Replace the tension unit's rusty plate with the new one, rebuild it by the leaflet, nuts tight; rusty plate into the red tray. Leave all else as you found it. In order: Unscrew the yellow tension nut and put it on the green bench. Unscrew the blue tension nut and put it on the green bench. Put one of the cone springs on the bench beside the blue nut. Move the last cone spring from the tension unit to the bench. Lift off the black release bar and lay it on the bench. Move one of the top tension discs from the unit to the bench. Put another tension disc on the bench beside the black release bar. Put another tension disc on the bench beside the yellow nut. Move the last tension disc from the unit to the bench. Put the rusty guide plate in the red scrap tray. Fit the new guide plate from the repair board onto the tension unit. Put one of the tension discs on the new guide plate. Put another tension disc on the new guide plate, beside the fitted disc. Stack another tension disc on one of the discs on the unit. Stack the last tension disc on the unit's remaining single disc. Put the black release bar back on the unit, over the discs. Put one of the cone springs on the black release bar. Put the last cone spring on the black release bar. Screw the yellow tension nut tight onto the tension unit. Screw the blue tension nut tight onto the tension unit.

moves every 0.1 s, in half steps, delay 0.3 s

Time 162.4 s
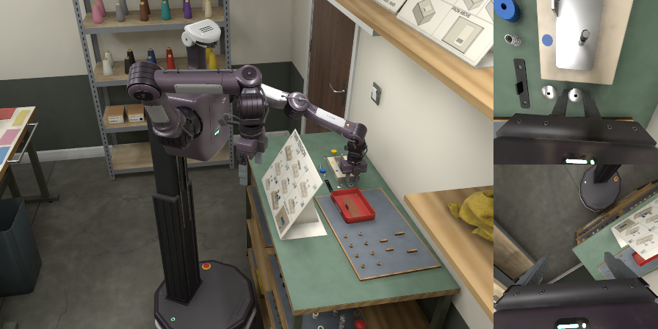C533 R501686527500600500536500593110e426620546 L617807678500600500599500512028e548707685

L490496500
hold
hold
hold
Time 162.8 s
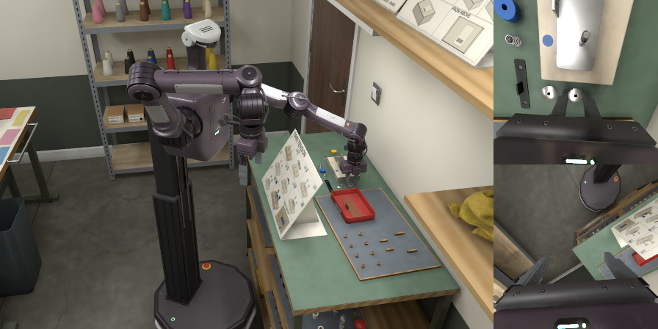C533 R501686527500600500536500593110e426620546 L617807678500600500599500512028e548706687

L493474504
L493448504
L492422506
L490408513
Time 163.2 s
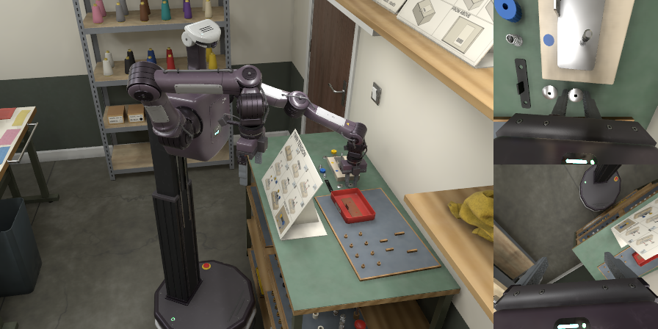C533 R501686527500600500536500593110e426620546 L617805678500600501599500512028e549705690

L488410533
L488424551e493452555
L487454573e491462552
L485484585e487482550
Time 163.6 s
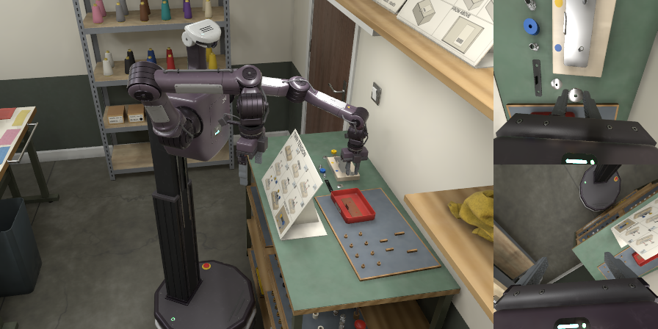C533 R501686528500600500536500593110e426620546 L616789680501600500599499512028e550696702

L487506573
L493514548
L495516519
L497512503
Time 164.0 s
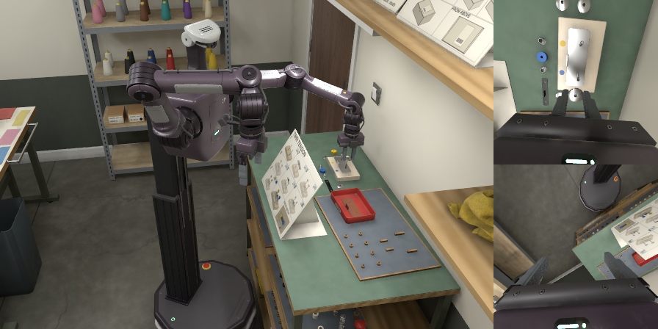C533 R501686528500600500536500593110e426620546 L614781696500600500599500512028e547688717

hold
hold
hold
hold
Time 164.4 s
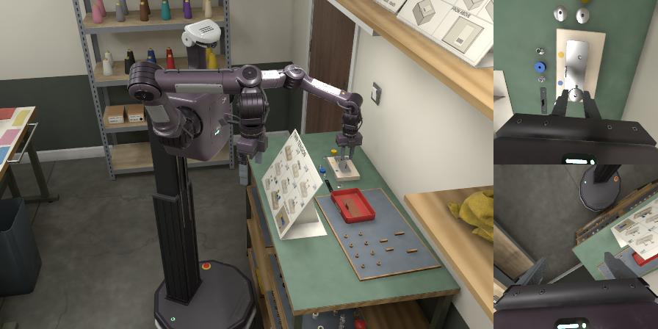C533 R501686528500600500536500593110e427620546 L614785700500600500599500512028e546689719

L496498501
hold
L497500500
L499502498
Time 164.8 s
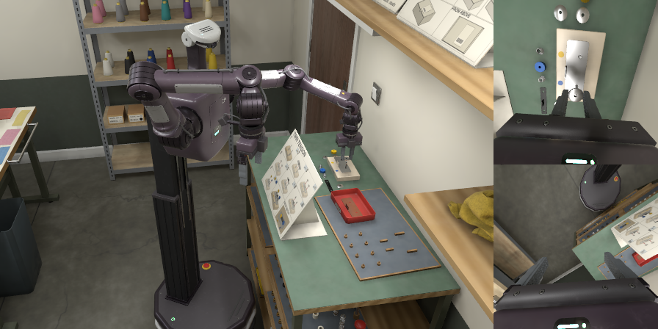C533 R501686528500600500536500593110e426620546 L613784700500600500599500512028e546689719

L499504498
L496506498
L496508498
L497510500
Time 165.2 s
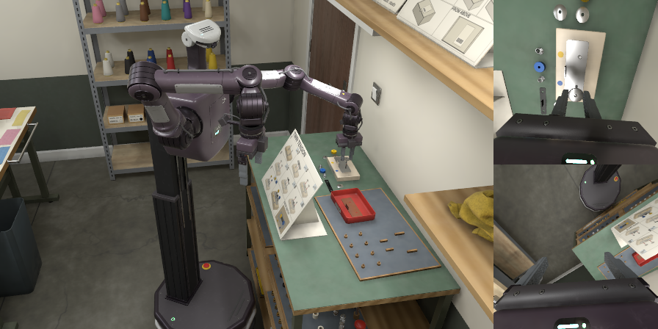C533 R501686528500600500536500593110e426620546 L614785700500600500599500512028e546690719

L497498500
hold
hold
hold
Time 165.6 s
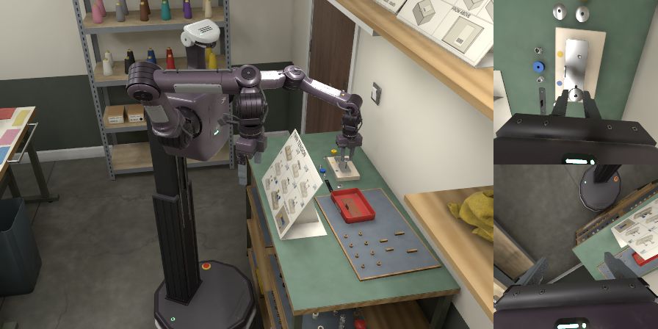C533 R500685528500600500536500593110e427620546 L614786700500600500599499512028e546690718

hold
hold
hold
hold
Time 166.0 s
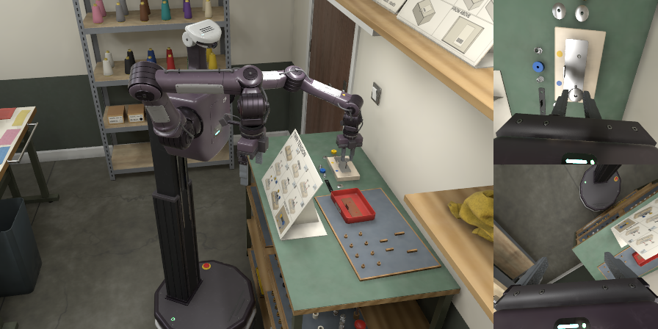C533 R501686528500600500536500593110e427620546 L614786700500600500599500512028e546690718

L499502498
L497502500
L494500502
hold
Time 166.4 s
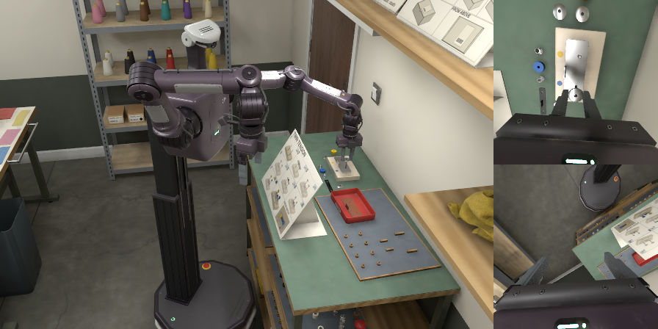C533 R501686528500600500536500593110e426620546 L614786700500600500599500512028e546690718

L493496501
hold
L492498499
L493498498
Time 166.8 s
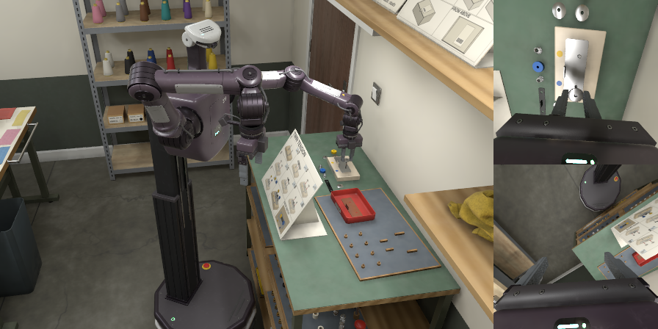C533 R501686528500600500536500593110e426620546 L614786700500600500599500512028e546690719

L495498497
L496498498
L499498498
L498498501
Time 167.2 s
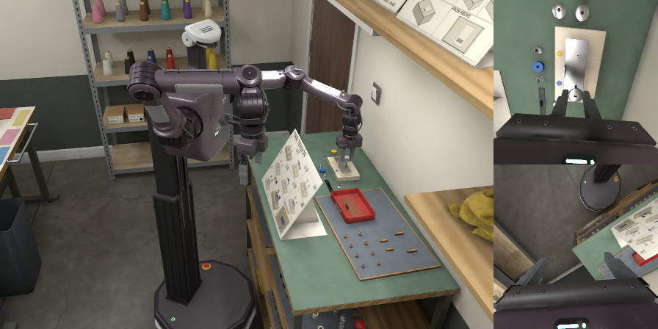C533 R501686528500600500536500593110e426620546 L614786700501600500599499512028e546690719

L498498504
L495498504
L494498505
L493498504
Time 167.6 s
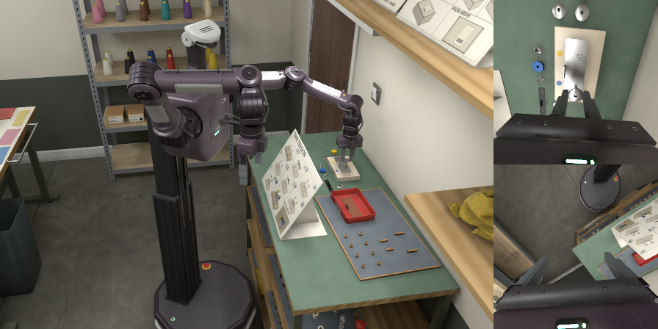C533 R501686528500600500536500593110e426620546 L614786700500600500599500512028e547690718

L491498502
L490498500
L490498498
L492498496
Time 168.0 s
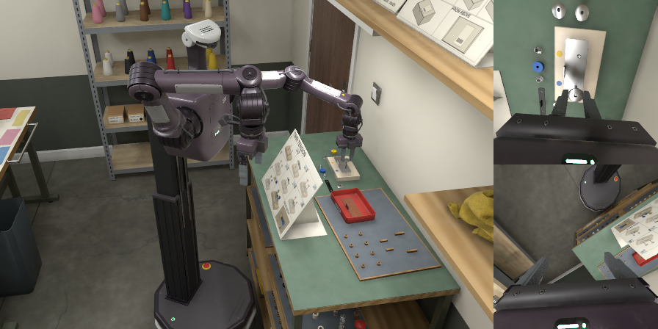C533 R501686527500600500536500593110e426620546 L614786700500600500599500512028e546690719

L493498495
L497498497
L499498498
L497500500
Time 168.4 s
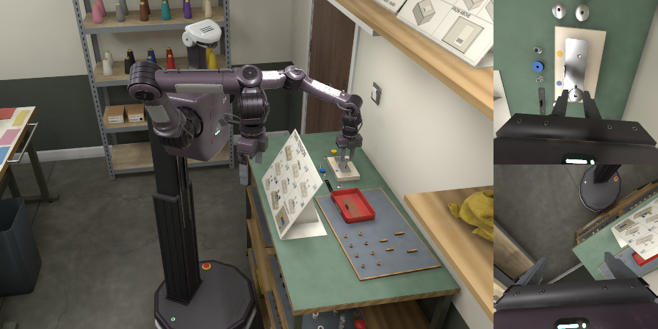C533 R501686528500600500536500593110e426620546 L614786700501600500599499512028e546690719

L494502502
L494506502
L494508502
L496510501
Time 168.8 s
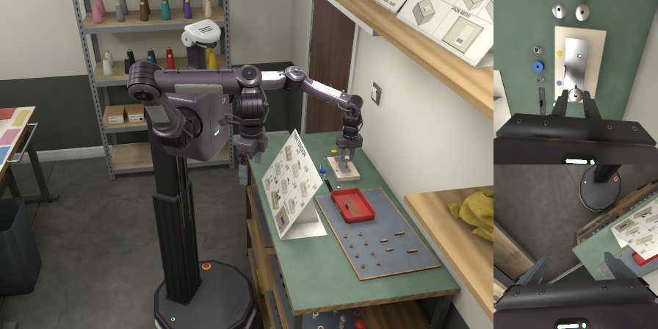C533 R501686528500600500536500593110e426620546 L614787700500600500599500512028e546691718

L496510501
L496508501
L496508501
L496510501
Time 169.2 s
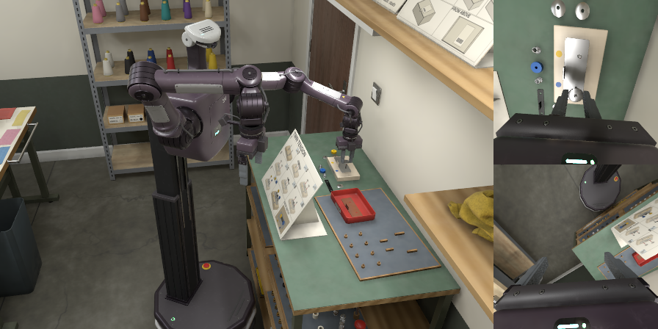C533 R501686528500600500536500593110e426620546 L614789700500600500599500512028e547692717

L496510501
L496510501
L494510499
L496508501
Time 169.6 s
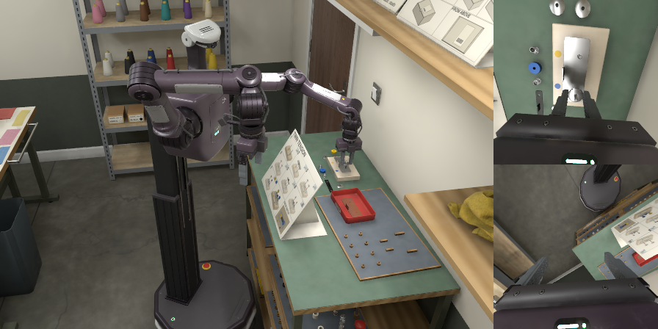C533 R501686528500600500536500593110e426620546 L614792700500600500599500512028e547693716

L496508501
L496508501
L496508501
L496508501
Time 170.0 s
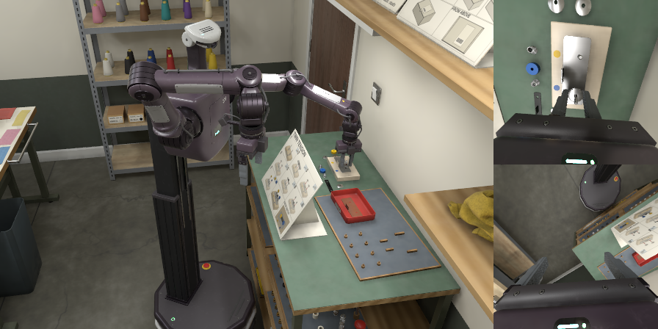C533 R501686528500600500536500593110e426620546 L614794700500600500599500512028e547695715

L496510501
L496506501
hold
hold
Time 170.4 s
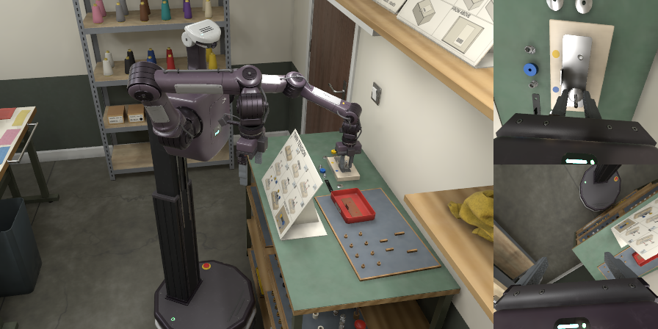C533 R501686528500600500536500593110e426620546 L614796700500600500599500512028e547696715

L496498501500500500510
hold
hold
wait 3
L496498498
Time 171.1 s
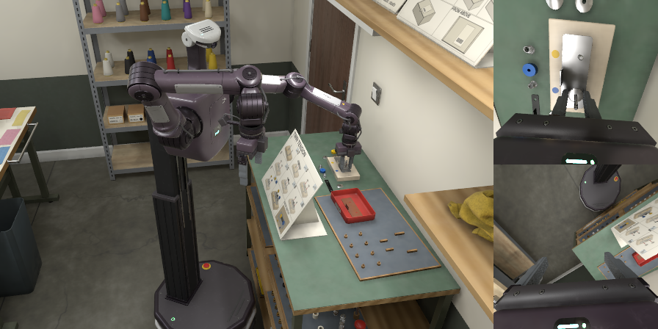C533 R501686528500600500536500593110e426620546 L614797700500600500599500512036e547696714

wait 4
L497498500
L500500497
hold
hold
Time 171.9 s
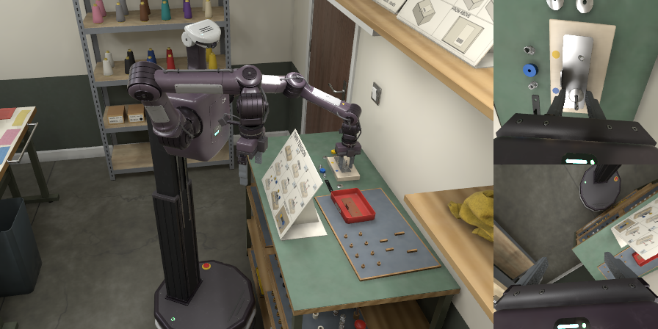C533 R501686528500600500536500593110e427620546 L614797700500600500599500512038e547696714

hold
hold
L497494500
L497476500
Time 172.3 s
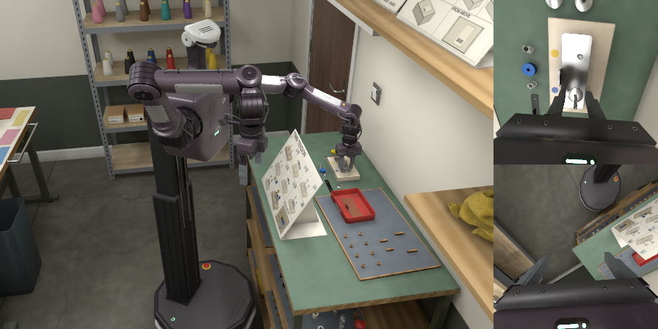C533 R501686528500600500536500593110e427620546 L614797700500600500599500512038e547697713

L496454501
L496440501
L495436504500500500503
L492450522
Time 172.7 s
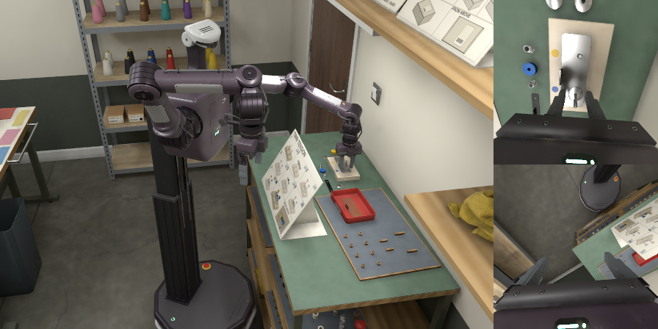C533 R501686528500600500536500593110e426620546 L614794700500600500599500512038e547694716

L490468547
L487484573
L487492591
L486498600
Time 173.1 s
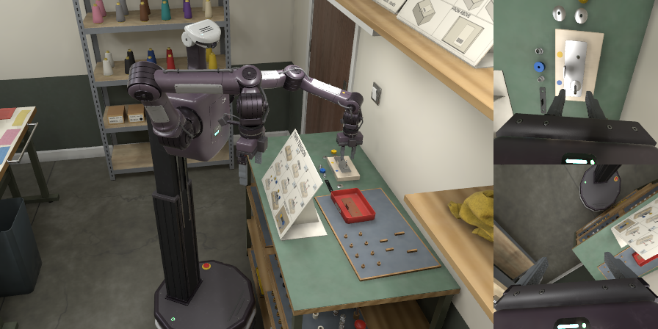C533 R501686527500600500536500593110e426620546 L614782703500600500599500512038e545689722

L485502598
L485514592
L485528582
L487550557500498500500
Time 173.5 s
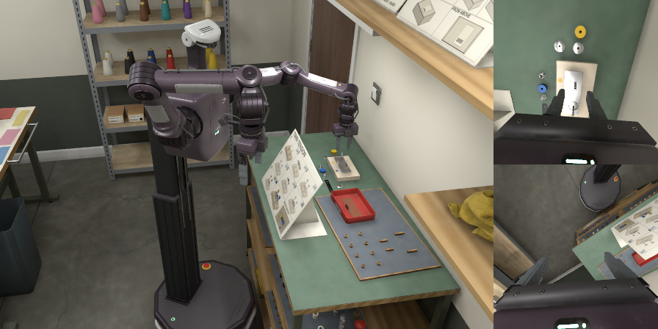C533 R501685528500600500536500593110e426620546 L611781723500600500599500512041e541688730

L494562531
L496550511e510526471
L497526500
hold
